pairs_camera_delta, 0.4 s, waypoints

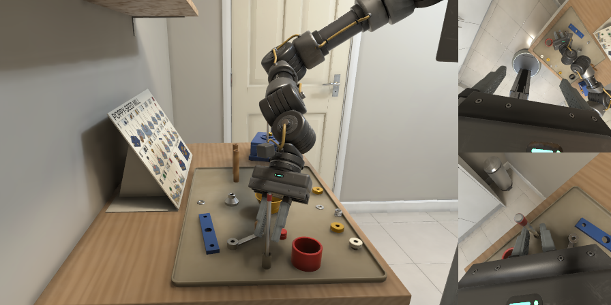R 72 150 564, -30 91 -28, -88 -15 44, 22. L 239 -292 345, 1 94 34, -51 -29 81, 110. Base. Camera 1275, -1 -94 -34

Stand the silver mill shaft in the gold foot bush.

R: position x=+0 y=+0 z=+0 rotation rx=+0.0 ry=+0.0 rz=+0.0 grip=-22 | L: position x=+0 y=+0 z=+0 | base forward=+0 left=+0 turn_left=+0.0
